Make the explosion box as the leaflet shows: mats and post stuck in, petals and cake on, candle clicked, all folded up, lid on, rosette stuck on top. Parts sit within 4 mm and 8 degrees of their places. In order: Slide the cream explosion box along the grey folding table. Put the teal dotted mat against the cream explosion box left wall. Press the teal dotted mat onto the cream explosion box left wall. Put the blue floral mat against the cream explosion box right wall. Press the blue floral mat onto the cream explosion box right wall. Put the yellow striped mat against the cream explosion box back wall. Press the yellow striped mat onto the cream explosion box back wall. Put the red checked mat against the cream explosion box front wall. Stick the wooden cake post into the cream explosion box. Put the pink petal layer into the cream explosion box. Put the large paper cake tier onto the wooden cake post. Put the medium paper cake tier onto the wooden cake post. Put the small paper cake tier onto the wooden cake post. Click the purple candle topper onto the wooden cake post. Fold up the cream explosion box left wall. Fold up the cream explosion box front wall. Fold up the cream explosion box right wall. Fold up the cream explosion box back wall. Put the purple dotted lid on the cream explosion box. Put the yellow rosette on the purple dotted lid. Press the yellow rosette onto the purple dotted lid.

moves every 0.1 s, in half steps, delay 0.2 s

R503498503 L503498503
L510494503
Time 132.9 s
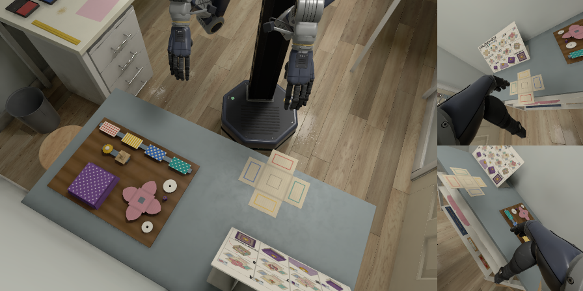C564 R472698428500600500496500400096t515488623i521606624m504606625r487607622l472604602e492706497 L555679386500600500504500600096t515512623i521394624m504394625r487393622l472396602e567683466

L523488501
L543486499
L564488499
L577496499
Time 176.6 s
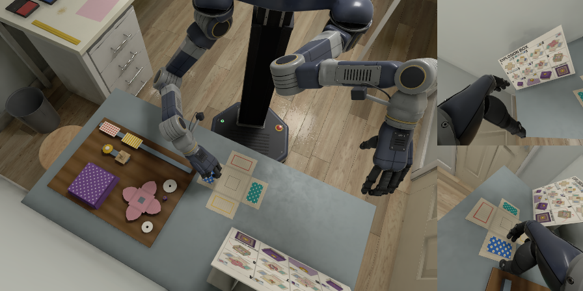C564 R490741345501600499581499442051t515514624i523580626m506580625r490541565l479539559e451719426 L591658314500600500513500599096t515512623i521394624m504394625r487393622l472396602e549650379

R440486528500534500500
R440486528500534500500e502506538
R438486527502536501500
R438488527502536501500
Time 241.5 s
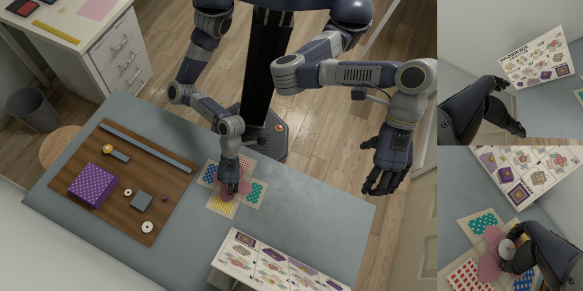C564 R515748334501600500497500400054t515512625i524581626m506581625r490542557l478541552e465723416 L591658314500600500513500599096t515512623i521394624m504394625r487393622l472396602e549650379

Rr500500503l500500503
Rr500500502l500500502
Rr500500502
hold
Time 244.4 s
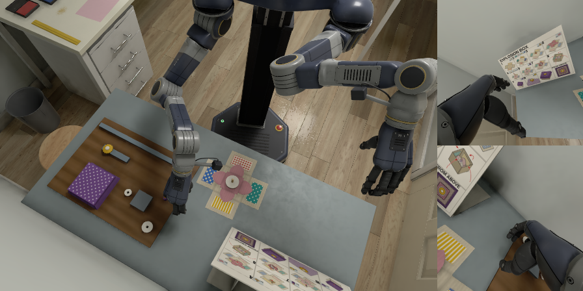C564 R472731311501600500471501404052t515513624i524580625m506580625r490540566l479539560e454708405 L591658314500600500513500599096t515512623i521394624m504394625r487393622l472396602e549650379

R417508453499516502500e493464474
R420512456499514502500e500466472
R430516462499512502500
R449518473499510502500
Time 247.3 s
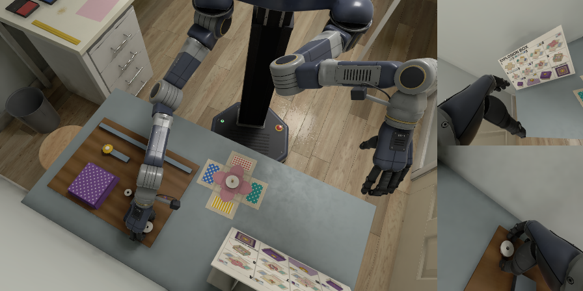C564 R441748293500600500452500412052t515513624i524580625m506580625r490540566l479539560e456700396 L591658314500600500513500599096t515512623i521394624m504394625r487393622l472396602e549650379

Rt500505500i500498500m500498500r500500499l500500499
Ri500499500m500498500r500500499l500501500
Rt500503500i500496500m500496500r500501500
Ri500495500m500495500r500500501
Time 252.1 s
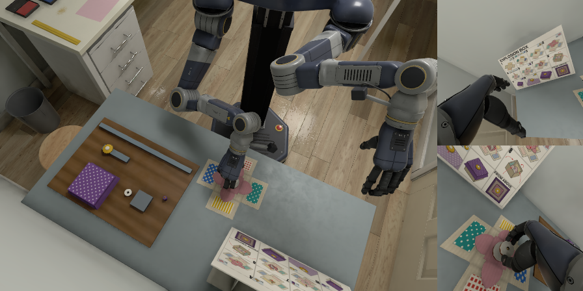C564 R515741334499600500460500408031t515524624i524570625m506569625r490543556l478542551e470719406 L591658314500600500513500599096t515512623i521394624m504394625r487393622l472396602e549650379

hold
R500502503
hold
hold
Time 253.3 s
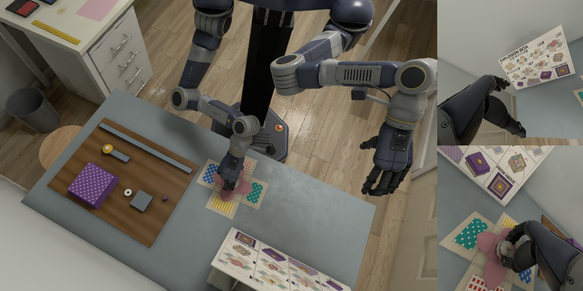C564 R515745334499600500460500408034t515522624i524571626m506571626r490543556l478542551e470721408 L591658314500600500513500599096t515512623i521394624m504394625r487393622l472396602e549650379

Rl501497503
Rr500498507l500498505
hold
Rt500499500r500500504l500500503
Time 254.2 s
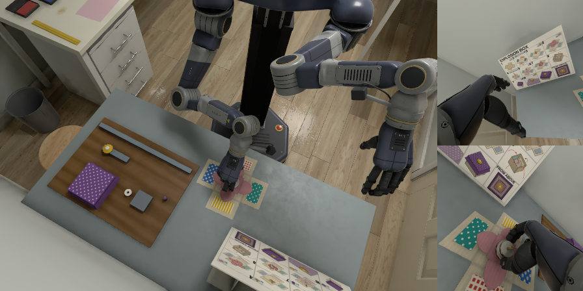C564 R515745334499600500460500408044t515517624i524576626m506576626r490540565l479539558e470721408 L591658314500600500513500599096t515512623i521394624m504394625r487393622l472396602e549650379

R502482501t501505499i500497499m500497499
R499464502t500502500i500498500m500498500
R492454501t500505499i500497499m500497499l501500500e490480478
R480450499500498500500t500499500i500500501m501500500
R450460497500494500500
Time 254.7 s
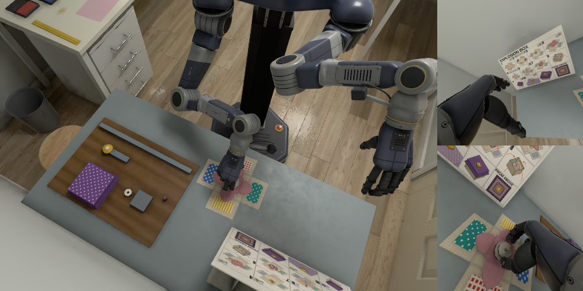C564 R515741334499600500460500408039t515520624i524574625m506574625r490541566l478539560e470720406 L591658314500600500513500599096t515512623i521394624m504394625r487393622l472396602e549650379

R420472493500492500500t500498501m500501501
R403480491500492500500
R396486490500490500500i500500499e452494538
R396490490500490500500e454492539
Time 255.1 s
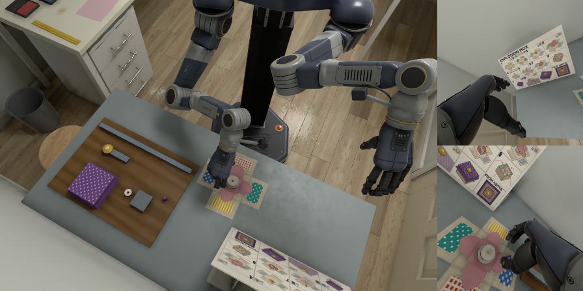C564 R504733333499600500463499407040t515519624i524574626m507574625r490541566l479539559e464718407 L591658314500600500513500599096t515512623i521394624m504394625r487393622l472396602e549650379

R396492490500490500500e461494537
R397494489500490500500e466494534
R397496489500490500500e467490530
R396498490499490502500e470488527
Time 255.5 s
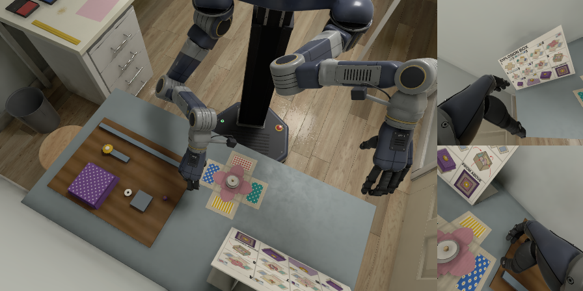C564 R481731331500600500470500405040t515519625i524574625m506574626r490541566l479539559e454717416 L591658314500600500513500599096t515512623i521394624m504394625r487393622l472396602e549650379

R396500490499490502500e471486522
R397502489500490500500e473482516
R397502489500490500500e475480511
R398506490499490502500e476478506
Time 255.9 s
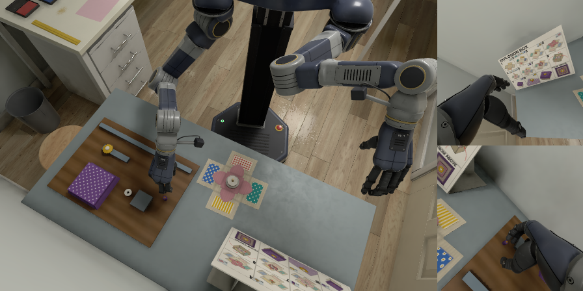C564 R458731328499600500478500402040t515519625i524574625m506574626r490541566l479539559e448714422 L591658314500600500513500599096t515512623i521394624m504394625r487393622l472396602e549650379

R398508490499492502500e477476502
R403512491500492500500e480476496
R414516493498492499500e484476491
R437516494499494502500
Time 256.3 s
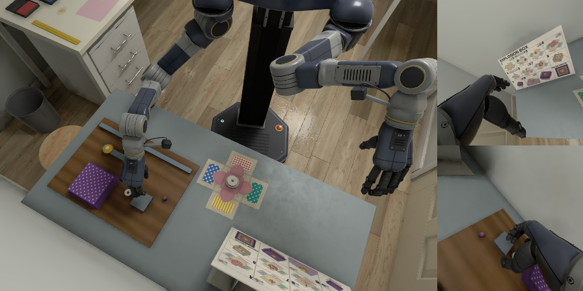C564 R435732326499600500485500401040t515519625i524574625m506574626r490541566l479539559e442709424 L590658314500600500513500599096t515512623i521394624m504394625r487393622l472396602e549650379

R463514497499496502500
R486508498
hold
R503498503
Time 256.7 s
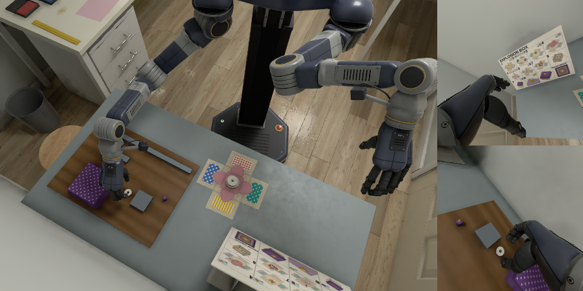C564 R420736324500600500490500400040t515519625i524574625m506574626r490541566l479539559e440705423 L590658314500600500513500599096t515512623i521394624m504394625r487393622l472396602e549650379

hold
R503502503
R503514500
R504528498
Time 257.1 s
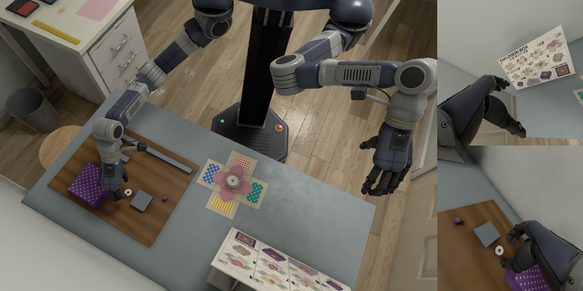C564 R419737324500600500490500400040t515519625i524574625m506574626r490541566l479539559e440705423 L591658314500600500513500599096t515512623i521394624m504394625r487393622l472396602e549650379

R506536500
R504536501
R502530501
R502524501
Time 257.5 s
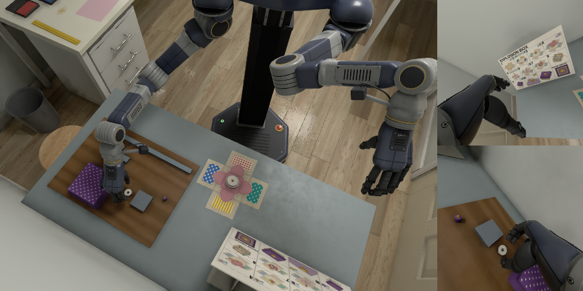C564 R420742324500600500490500400040t515519625i524574625m506574626r490541566l479539559e441707423 L590658314500600500513500599096t515512623i521394624m504394625r487393622l472396602e549650379

R503512503
R503502503
hold
Rm500500499
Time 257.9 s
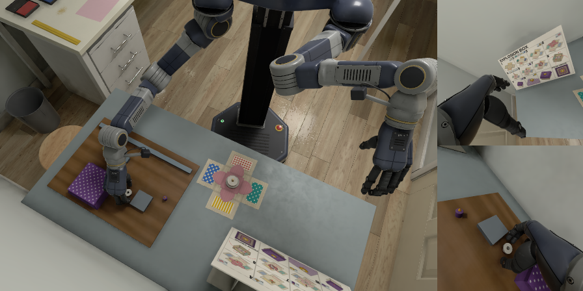C564 R420748324500600500490500400040t515519625i524574625m506574626r490541566l479539559e443709423 L590658314500600500513500599096t515512623i521394624m504394625r487393622l472396602e549650379

hold
hold
hold
R504496501
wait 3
R502498501t500509500i500492501m500492501
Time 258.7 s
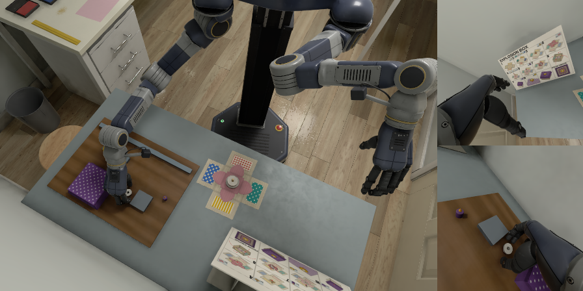C564 R420748324500600500490500400040t515519625i524574625m506574625r490541566l479539559e443709423 L590658314500600500513500599096t515512623i521394624m504394625r487393622l472396602e549650379

Rt500512500i500489501m500489501
Rt500505500i500495500m500495500
Rt500507499i499496499m500497499
Rt501512497i499495498m500495498r500500497l500500498
Rt501516496i499492498m500492498
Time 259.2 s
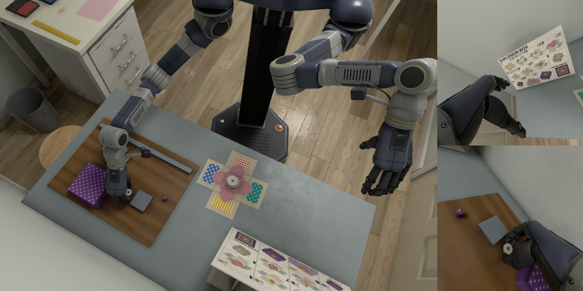C564 R420748323500600500490500400024t515528625i524566626m506566626r490541566l479539559e443709423 L590658314500600500513500599096t515512623i521394624m504394625r487393622l472396602e549650379

R503490503t501513496m500492497r500500497l501500497
R503474503i499493498r500500497l501501497
R517462504500502500500t501513496
R542460506500504500500r500500497l500500498
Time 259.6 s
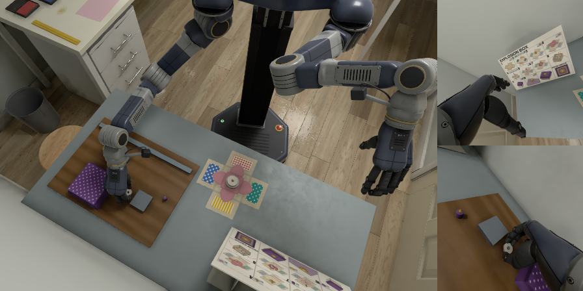C564 R420747324500600500490500400019t515531624i524564625m507565625r490541563l479539557e443709423 L590658314500600500513500599096t515512623i521394624m504394625r487393622l472396602e549650379

R566466509502506501500r500500497l500500498e504508508
R585470511502508501500e509514508
R596476513500510500500t502513496r500501497l500501498e517520504
R601480514500510500500e520520498
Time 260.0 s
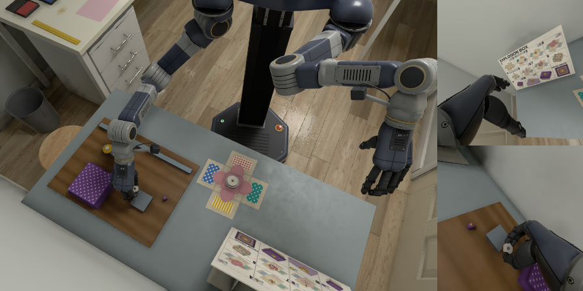C564 R430739325499600500487500401019t515531624i524564625m507565625r490540559l479540554e443710424 L590658314500600500513500599096t515512623i521394624m504394625r487393622l472396602e549650379

R601484514500508500500
R601486514501508498500r499501499l500501499
R599488513501510498500
R602490513500510500500
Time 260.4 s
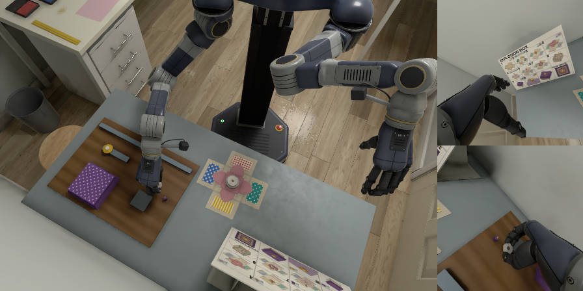C564 R452735327499600500479499402019t515531624i524564625m507565625r490541557l479540552e447715425 L591658314500600500513500599096t515512623i521394624m504394625r487393622l472396602e549650379

R602490513500508500500e523506472
R601492514502508501500e520500467
R599494513502510501500e527500462
R601496514500510500500e532500459
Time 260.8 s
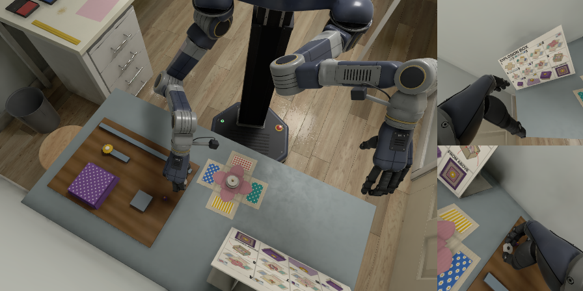C564 R474733330499600500472499404019t515531624i524564625m507565625r490542557l478541551e453718421 L591658314500600500513500599096t515512623i521394624m504394625r487393622l472396602e549650379

R601498514500510500500e533498457
R601500514501508498500
R596502513501508498500
R589508512500508500500
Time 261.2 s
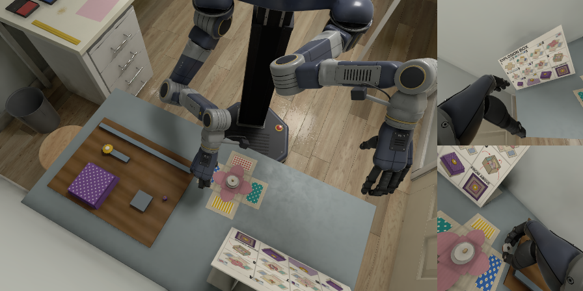C564 R496733332499600500465500406019t515531624i524564625m507565625r490542557l478541551e459718412 L591658314500600500513500599096t515512623i521394624m504394625r487393622l472396602e549650379

R572512511500506500500
R549514507500504500500
R526510503500502500500
R509506502
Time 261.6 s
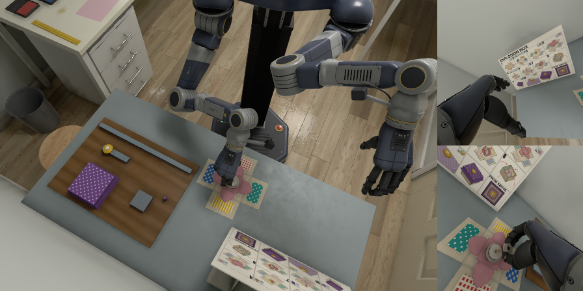C564 R513735334499600500460500408019t515531624i524564625m507565625r490542557l478541551e469718404 L591658314500600500513500599096t515512623i521394624m504394625r487393622l472396602e549650379

hold
R500498503
hold
R500502503
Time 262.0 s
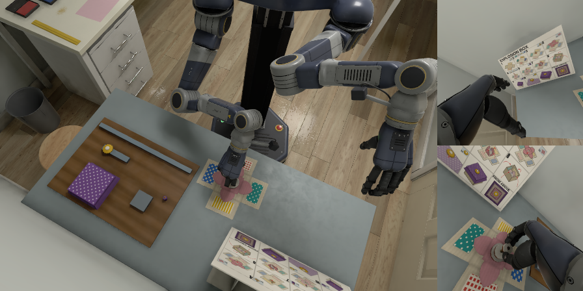C564 R515736334499600500460500409019t515531624i524564625m507565625r490542557l478541551e471718403 L591658314500600500513500599096t515512623i521394624m504394625r487393622l472396602e549650379

R500512503498502499500e496502505
R502518504
R500520503
R499520502
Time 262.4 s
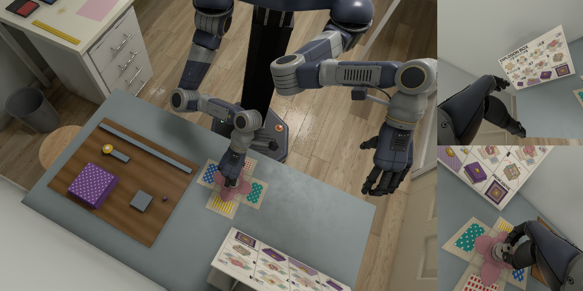C564 R515738335500600500459500409019t515531624i524564625m507565625r490542557l478541551e470718404 L591658314500600500513500599096t515512623i521394624m504394625r487393622l472396602e549650379

R500520503
R502514501
hold
hold
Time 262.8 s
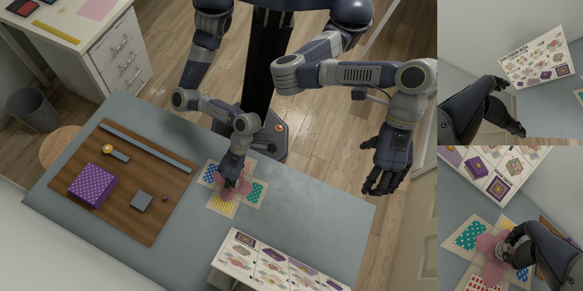C564 R515742335500600500459500409018t515531624i524564625m507565625r490542557l478541551e470720407 L591658314500600500513500599096t515512623i521394624m504394625r487393622l472396602e549650379

hold
Rt500507498i500497499m500496499
Rt500501500i500499500m500499500
Rt500499500i500502500m500502500
Rt500498500i500503500m500503500
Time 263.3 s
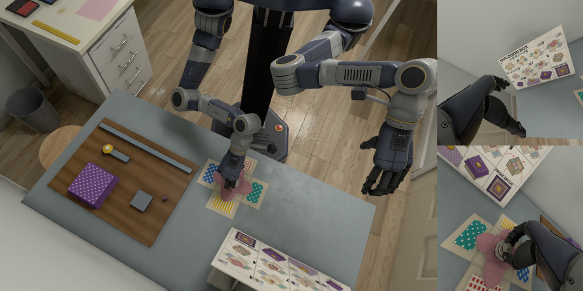C564 R515743335500600500459500409019t515530624i524564625m507565625r490542557l478541551e470720407 L591658314500600500513500599096t515512623i521394624m504394625r487393622l472396602e549650379

Rt500497500i500504500m500504500
Rt500497500
Rt500496500i500502500r500500502l500499502
Ri500502500r500499504l500499503
